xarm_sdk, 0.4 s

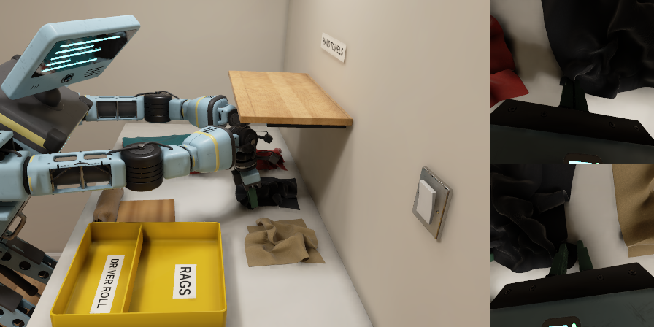R 715 -11 23, 23 5 -97, 14 -99 -2, 19. L 709 167 21, 11 -4 -99, -37 -93 0, 2. Base. Camera 536 -1184 661, 11 91 -40, 99 -10 5
right.set_servo_cartesian([715.0, -10.7, 23.0, -179.0, -13.4, 7.8])
right.set_gripper_position(146)
left.set_servo_cartesian([708.5, 167.1, 21.5, -179.7, -6.6, -22.0])
left.set_gripper_position(13)
base.move(0.0, 0.0, 0.0)

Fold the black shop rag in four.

right.set_servo_cartesian([718.8, -17.7, 22.0, -179.0, -13.4, 4.8])
right.set_gripper_position(178)
left.set_servo_cartesian([708.5, 167.1, 21.3, -179.7, -6.6, -22.0])
left.set_gripper_position(0)
